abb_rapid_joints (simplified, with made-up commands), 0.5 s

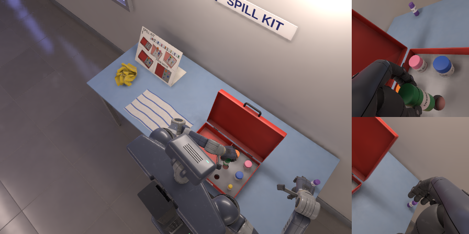R joints 82 87 -44 104 93 -98 7, 405 -358 1231, 0 0 -100, 97 26 0, 70, tips 15 4 124, 21 89 126, 4 89 125, -12 90 122, -28 92 108. L joints 25 45 -82 120 26 -88 39, 365 -31 978, 0 0 -100, -79 61 0, 30, tips 15 -23 124, 23 -69 125, 6 -67 125, -10 -43 56, -22 -42 51. Torso joints 639. Base. Camera -109 -190 2393, 27 37 -89, 76 -65 -4
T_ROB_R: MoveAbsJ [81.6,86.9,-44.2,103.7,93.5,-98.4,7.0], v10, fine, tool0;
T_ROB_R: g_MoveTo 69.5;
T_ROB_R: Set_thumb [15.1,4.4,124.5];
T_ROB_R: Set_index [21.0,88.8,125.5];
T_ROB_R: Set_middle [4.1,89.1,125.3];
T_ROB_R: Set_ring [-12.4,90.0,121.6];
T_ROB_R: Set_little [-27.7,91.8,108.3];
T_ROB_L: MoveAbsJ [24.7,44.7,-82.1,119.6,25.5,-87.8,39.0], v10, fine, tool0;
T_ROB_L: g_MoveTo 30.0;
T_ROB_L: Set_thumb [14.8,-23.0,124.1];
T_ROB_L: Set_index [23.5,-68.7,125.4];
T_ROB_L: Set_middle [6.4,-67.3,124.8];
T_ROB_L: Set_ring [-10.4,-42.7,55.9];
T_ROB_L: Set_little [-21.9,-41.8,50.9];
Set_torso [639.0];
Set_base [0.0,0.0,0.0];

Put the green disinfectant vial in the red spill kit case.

T_ROB_R: MoveAbsJ [81.6,86.9,-44.2,103.7,93.5,-98.4,6.9], v10, fine, tool0;
T_ROB_R: Set_thumb [15.2,4.7,124.5];
T_ROB_R: Set_index [21.0,89.0,125.5];
T_ROB_R: Set_middle [4.1,88.9,125.3];
T_ROB_R: Set_ring [-12.5,89.8,121.7];
T_ROB_R: Set_little [-27.6,91.9,108.6];
T_ROB_L: MoveAbsJ [22.4,44.6,-81.8,118.9,24.5,-87.8,40.1], v20, fine, tool0;
T_ROB_L: g_MoveTo 15.3;
T_ROB_L: Set_thumb [17.0,-50.5,115.2];
T_ROB_L: Set_index [21.4,-53.5,121.2];
T_ROB_L: Set_middle [6.1,-55.2,119.8];
T_ROB_L: Set_ring [-10.6,-43.1,55.7];
T_ROB_L: Set_little [-21.4,-41.3,51.5];
Set_base [-0.2,-0.1,0.0];
